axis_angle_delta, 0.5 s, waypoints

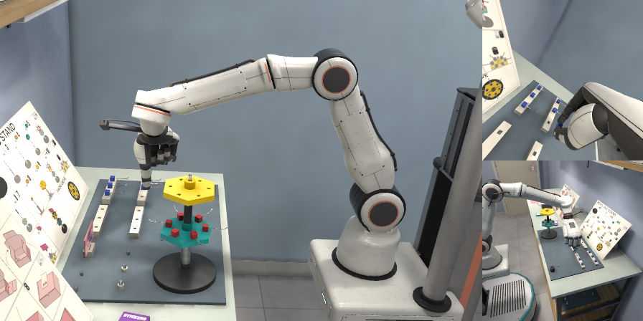R 644 -170 91, 0 -3 -100, 0 -100 3, 0, tips 21 50 176, 23 79 178, 9 63 91, -14 59 81, -31 59 73. Base. Camera 543 1111 721, -11 -91 -40, -99 8 9

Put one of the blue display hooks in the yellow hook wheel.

position: -6.0 8.7 7.3; rotation: 0.26 0.52 -0.81 0.3; thumb: 0.1 1.0 -0.2; index: 0.1 -1.0 -0.3; middle: 0.0 0.0 -0.1; ring: -0.1 0.1 -0.1; little: 0.0 0.0 -0.1
base: 0.0 0.0 0.0
